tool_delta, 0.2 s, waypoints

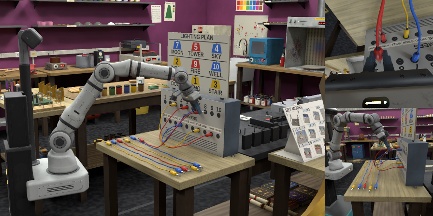R 186 482 2092, 42 87 25, -51 0 86, 16. Base. Camera 1587, 0 22 98, 100 0 0

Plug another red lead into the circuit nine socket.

R481511528493499489484 B500500500
